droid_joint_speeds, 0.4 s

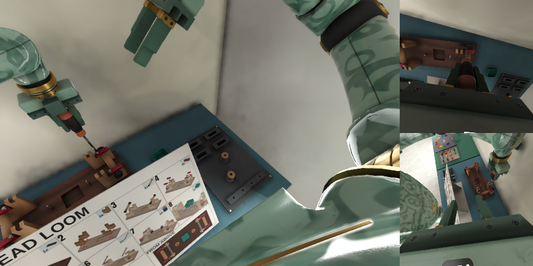R joints 96 49 -63 107 148 -90 1, 414 -100 468, 0 71 -70, 100 0 0, 44. L joints 94 13 -94 59 123 -103 85, 583 98 237, 4 0 -100, 11 -99 0, 29. Torso joints 423. Base. Head -31 50. Camera 106 -39 609, 55 -32 -77, -51 -86 0

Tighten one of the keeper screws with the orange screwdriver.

[0.00, 0.00, 0.00, 0.00, 0.00, 0.00, 0.00, 0.60, 0.03, -0.02, -0.14, -0.01, 0.04, 0.11, 0.89, 0.83, 0.000, 0.000, 0.000, 0.000, 0.00, 0.00]
